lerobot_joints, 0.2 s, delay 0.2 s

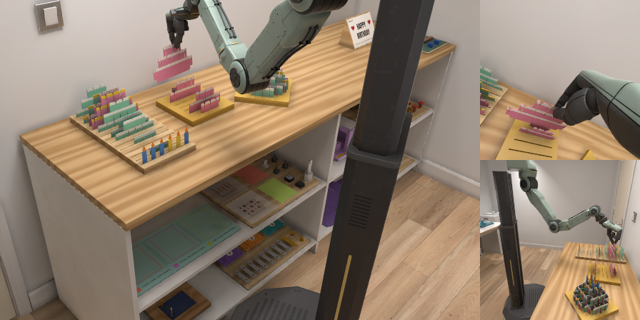R joints 38 33 89 3 -78 -3, 662 -415 255, 11 -7 -99, 82 -55 13, 0, tips 20 48 148, 23 64 150, 8 54 76, -14 52 67. Torso joints 737. Base. Camera -168 1098 914, 29 -78 -56, -93 -37 4
{"j1.pos": 38.0, "j2.pos": 33.4, "j3.pos": 89.5, "j4.pos": 3.2, "j5.pos": -78.3, "j6.pos": -3.5, "grip.pos": 0, "thumb_x.pos": 19.7, "thumb_y.pos": 48.4, "thumb_z.pos": 148.2, "index_x.pos": 22.6, "index_y.pos": 63.7, "index_z.pos": 150.0, "middle_x.pos": 8.3, "middle_y.pos": 54.4, "middle_z.pos": 76.2, "ring_x.pos": -13.6, "ring_y.pos": 52.0, "ring_z.pos": 66.9, "t1.pos": 736.7, "forward.pos": 0.0, "left.pos": 0.0, "turn_left.pos": 0.0}

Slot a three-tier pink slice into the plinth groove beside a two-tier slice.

{"j1.pos": 43.9, "j2.pos": 29.3, "j3.pos": 86.0, "j4.pos": 6.8, "j5.pos": -71.1, "j6.pos": -9.6, "grip.pos": 0, "thumb_x.pos": 21.6, "thumb_y.pos": 62.4, "thumb_z.pos": 143.4, "index_x.pos": 25.1, "index_y.pos": 50.1, "index_z.pos": 144.7, "middle_x.pos": 8.3, "middle_y.pos": 53.6, "middle_z.pos": 76.6, "ring_x.pos": -13.6, "ring_y.pos": 52.1, "ring_z.pos": 66.9, "t1.pos": 736.7, "forward.pos": 0.0, "left.pos": 0.0, "turn_left.pos": 0.0}
